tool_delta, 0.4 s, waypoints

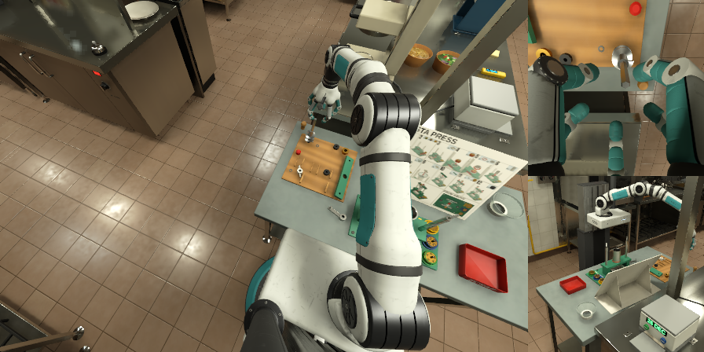R 248 678 675, 0 100 -1, -21 1 98, 70, tips 0 -43 147, 40 -13 146, 25 35 147, -25 35 147, -40 -13 146. Base. Camera 889, 0 88 47, 100 0 0

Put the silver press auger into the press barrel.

R514509516499500500501t500500500i500500500m500501500r499501500l500500500 B500500500
